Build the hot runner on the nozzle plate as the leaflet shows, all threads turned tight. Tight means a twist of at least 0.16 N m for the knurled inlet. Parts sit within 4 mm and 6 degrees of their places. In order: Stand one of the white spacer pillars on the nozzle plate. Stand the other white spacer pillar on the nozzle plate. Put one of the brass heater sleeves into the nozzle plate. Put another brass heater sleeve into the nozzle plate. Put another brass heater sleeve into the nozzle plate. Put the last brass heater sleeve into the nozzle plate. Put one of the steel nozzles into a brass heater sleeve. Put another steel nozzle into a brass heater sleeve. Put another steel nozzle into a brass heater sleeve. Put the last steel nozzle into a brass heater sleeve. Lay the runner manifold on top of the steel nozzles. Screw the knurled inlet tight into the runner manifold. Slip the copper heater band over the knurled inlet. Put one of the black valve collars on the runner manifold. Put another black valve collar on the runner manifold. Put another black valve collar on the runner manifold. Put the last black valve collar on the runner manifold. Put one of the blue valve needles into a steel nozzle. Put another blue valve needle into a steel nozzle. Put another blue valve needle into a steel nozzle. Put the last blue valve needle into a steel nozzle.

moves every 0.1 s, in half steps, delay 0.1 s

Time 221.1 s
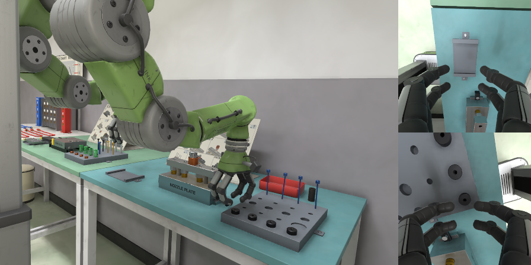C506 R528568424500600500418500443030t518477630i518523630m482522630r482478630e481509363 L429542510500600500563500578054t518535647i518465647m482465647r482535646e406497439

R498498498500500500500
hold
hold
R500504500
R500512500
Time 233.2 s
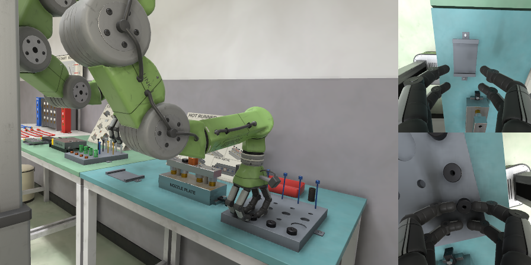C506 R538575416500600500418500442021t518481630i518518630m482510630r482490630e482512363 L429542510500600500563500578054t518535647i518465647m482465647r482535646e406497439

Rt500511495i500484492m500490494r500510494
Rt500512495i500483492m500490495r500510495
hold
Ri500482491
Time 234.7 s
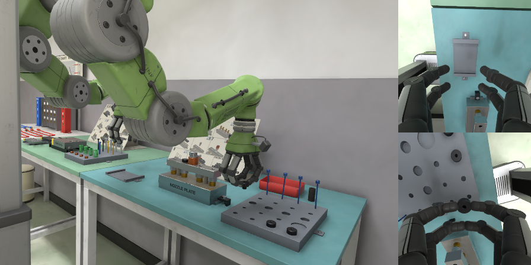C506 R531552425501600500418501442017t518484630i518516631m482506628r482494628e484506366 L429542510500600500563500578054t518535647i518465647m482465647r482535646e406497438

R434416583
R434434583
R432462581
R432484581
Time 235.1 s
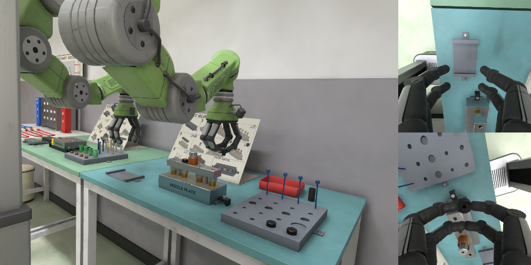C506 R517534443501600500418500442017t518484630i518516631m482506628r482494628e486497377 L429542510500600500563500578054t518535647i518465647m482465647r482535646e406497438

R432496581
R434498582
R434500582
R434502580
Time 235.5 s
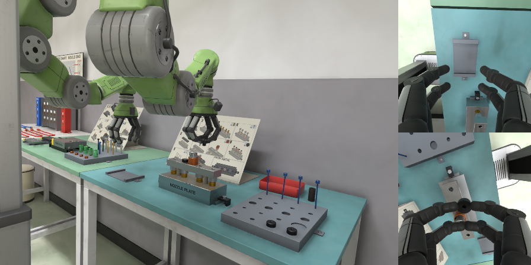C506 R503532460500600499418500442017t518484630i518516631m482506628r482494628e485495390 L429542510500600500563500578054t518535647i518465647m482465647r482535646e406497438

R434512580
R434528580
R436556578
R443576573
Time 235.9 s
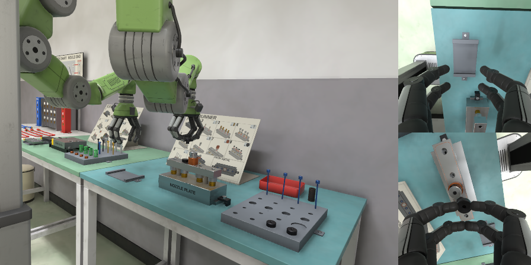C506 R489536478500600499418500442017t518484630i518516631m482506628r482494628e481495405 L429542510500600500563500578054t518535647i518465647m482465647r482535646e406497438

R456570554
R473550533
R488526512
hold
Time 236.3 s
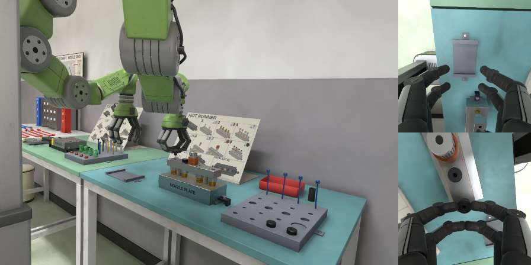C506 R479549490500600498418499442017t518484630i518516631m482506628r482494628e478496414 L428542510500600500563500578054t518535647i518465647m482465647r482535646e406497438

hold
hold
hold
hold
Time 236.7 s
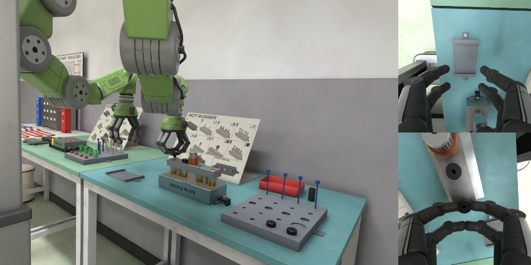C506 R479550491500600500418500442017t518484630i518516631m482506628r482494628e478496414 L429542510500600500563500578054t518535647i518465647m482465647r482535646e406497438

R500502498
R500504498
R501506496
R501508496
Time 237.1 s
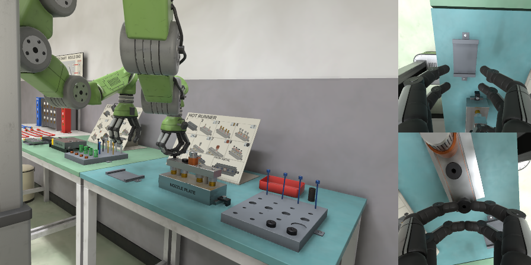C506 R479551491500600500418500442017t518484630i518516631m482506628r482494628e478496414 L428542510500600500563500578054t518535647i518465647m482465647r482535646e406497438

R501508496
R500508498
R500508498
R500508498
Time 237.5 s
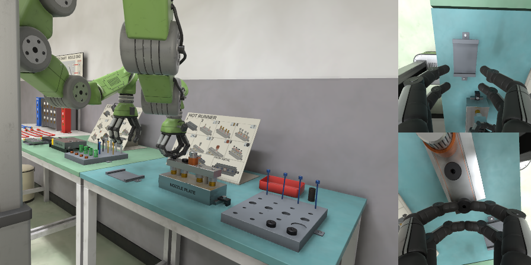C506 R479553491500600500418500442017t518484630i518516631m482506628r482494628e478497414 L429542510500600500563500578054t518535647i518465647m482465647r482535646e406497438

R500504498
hold
hold
Rt500506497i500490495m500495497r500505497
Rt500501500i500499500m500499500r500501500
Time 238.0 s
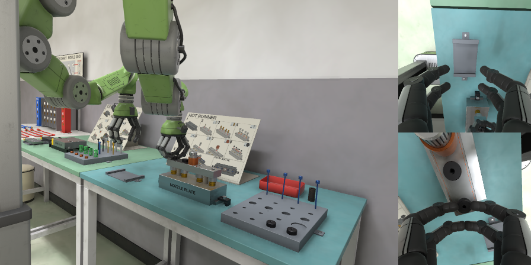C506 R479555491500600500418500442017t518484630i518516631m482506628r482494628e478497414 L429542510500600500563500578054t518535647i518465647m482465647r482535646e406497438

Rt500499500i500501500m500501500r500499500
Rt500498500i500501500m500502500r500498500
Rt500498500i500502500m500502500r500498500
Rt500497500i500503500m500503500r500497500
Rt500492500i500509500m500512501r500488501
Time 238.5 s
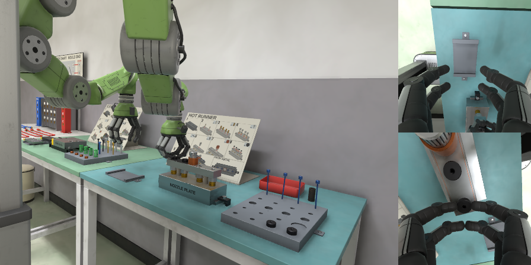C506 R479555491500600500418500442020t518482630i518518630m482508628r482492628e478497414 L429542510500600500563500578054t518535647i518465647m482465647r482535646e406497438

R501494496t500492500i500509500m500513501r500487501
R501486496t500493501i500509501m500510502r500490502
R500468498t500500501i500502500m500505501
R501450496t500504500i500497500r500498501
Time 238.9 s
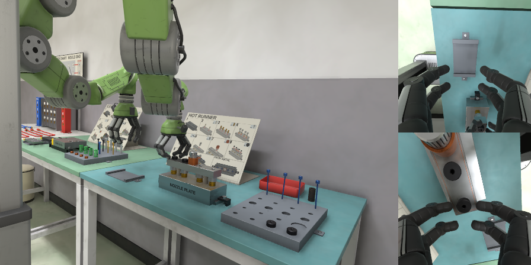C506 R479553491500600500418500442037t518473631i518527631m482520629r482480629e478497414 L429542510500600500563500578054t518535647i518465647m482465647r482535646e406497438

R506440489i500495500
R518440476500502500500r500499500
R536450457500506500500
R556468431498510500500
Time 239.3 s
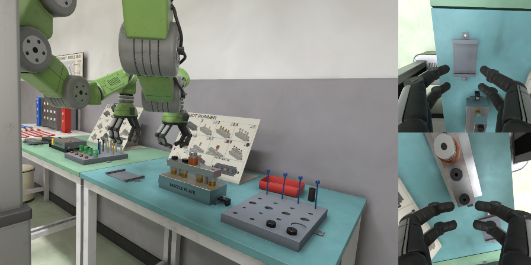C506 R480542489500600501418500443030t518477631i518524631m482522630r482478630e478495413 L428542510500600500563500578054t518535647i518465647m482465647r482535646e406497438

R573484415498512500500
R578494408498514500500
R580500404498514500500
R580502404498514500500
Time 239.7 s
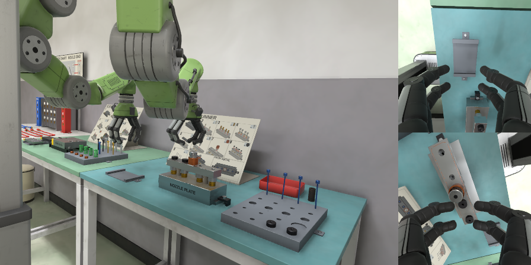C506 R494537473500600501413500450030t518477631i518523631m482522630r482478630e483499400 L429542510500600500563500578054t518535647i518465647m482465647r482535646e406497438

R580504406498514500500
R580510406498514500500
R580524404498512500500
R580542404498512500500
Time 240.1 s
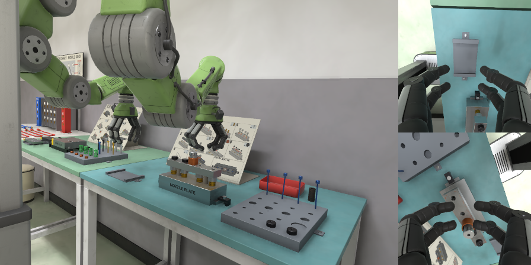C506 R511538454500600501409500459030t518477631i518523631m482522630r482478630e487502385 L429542510500600500563500578054t518535647i518465647m482465647r482535646e406497438

R580556404498514498500
R580566406498514498500
R578570406498514498500
R578572406498514500500
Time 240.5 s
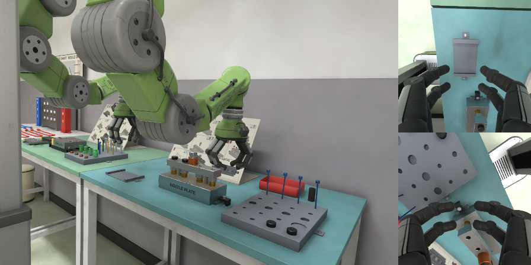C506 R528549434500600501405500468030t518477631i518523631m482522630r482478630e487508372 L429542510500600500563500578054t518535647i518465647m482465647r482535646e406497438

R578568408498512500500
R575564412498512498500
R561552428498510498500
R540536449500508498500
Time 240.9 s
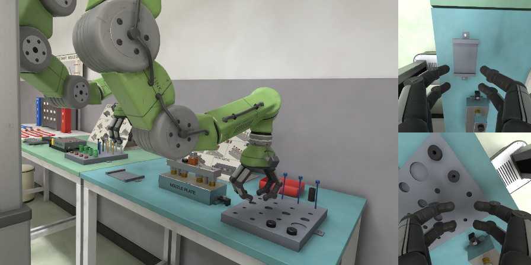C506 R544564415499600500403499477030t518477631i518523631m482522630r482478630e487513366 L429542510500600500563500578054t518535647i518465647m482465647r482535646e406497438

R522518473
R508506489
hold
hold
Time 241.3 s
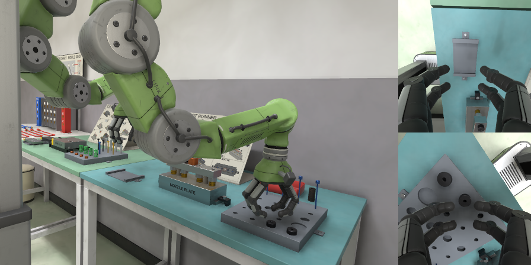C506 R550569408499600501402500480030t518477631i518523631m482522630r482478630e487514365 L429542510500600500563500578054t518535647i518465647m482465647r482535646e406497438

hold
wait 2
R498500500
hold
hold
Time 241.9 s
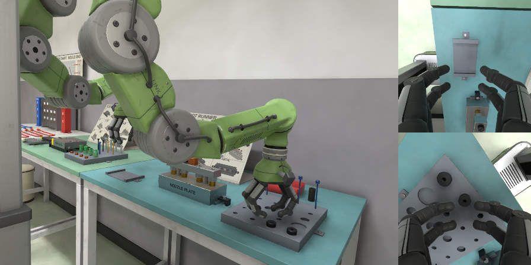C506 R550569408500600500402500480030t518477631i518523631m482522630r482478630e487514365 L429542510500600500563500578054t518535647i518465647m482465647r482535646e406497438

hold
R498504498
R498510498
R498520498
R498524498
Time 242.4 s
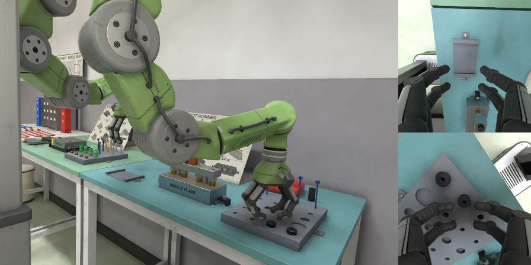C506 R550571408500600500402500480030t518477631i518523631m482522630r482478630e487515365 L429542510500600500563500578054t518535647i518465647m482465647r482535646e406497438

R498520500
R500514498
R500506498
R498502498
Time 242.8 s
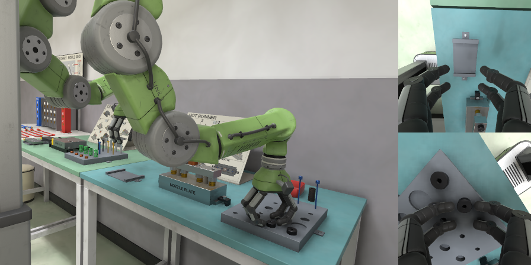C506 R550575408500600500402500480029t518477630i518523630m482522630r482478630e487515364 L429542510500600500563500578054t518535647i518465647m482465647r482535646e406497438

Rt500502500i500497500m500498500r500502500
Rt500504500i500495500m500496500r500505500
Rt500504500
Rt500504500i500496500m500496500r500505500
Rt500500501i500500501m500496500r500504500
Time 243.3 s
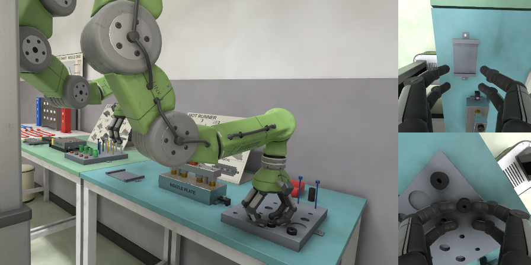C506 R550575408500600500402500480022t518481630i518519630m482519630r482481630e487515364 L429542510500600500563500578054t518535647i518465647m482465647r482535646e406497438

Rt500498500m500496500r500504500
Rm500496500r500504500
Ri500501500m500496500r500504500
Rm500496500r500504500
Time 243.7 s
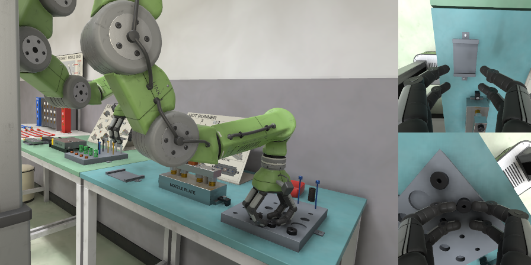C506 R550575408500600500402500480023t518480630i518518630m482514630r482486630e487515364 L429542510500600500563500578054t518535647i518465647m482465647r482535646e406497438

Rt500503499i500497499m500498499r500502499
Rt500508498i500489496m500492496r500508496
Rt500512495i500484492m500487492r500513492
Rt500511495i500484492m500488492r500512492
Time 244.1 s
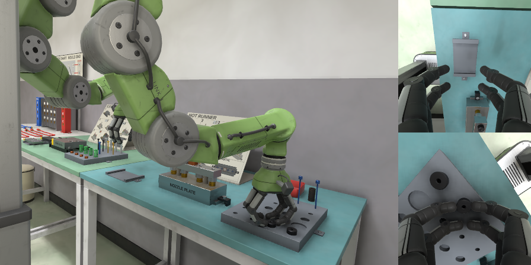C506 R550575408500600500402500480019t518482630i518517630m482510629r482491629e487515364 L429542510500600500563500578054t518535647i518465647m482465647r482535646e406497438

Rt500512494i500483491m500490494r500510494
Rt500512495
hold
Ri500482491
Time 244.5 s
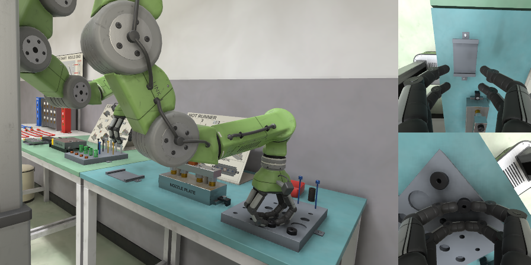C506 R550575408500600500402500480018t518483630i518517630m482506627r482494627e487515364 L429542510500600500563500578054t518535647i518465647m482465647r482535646e406497438

hold
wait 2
R498484500
R498462502500504500500
R490432513500518500500
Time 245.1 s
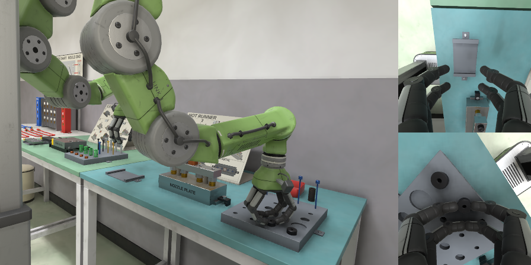C506 R550573408500600500402500480017t518483630i518517631m482506627r482494627e487515364 L429542510500600500563500578054t518535647i518465647m482465647r482535646e406497438

R478412529500536500500
R458404555500564500500
R442408579500590500500
R434430592500606500500e513480538
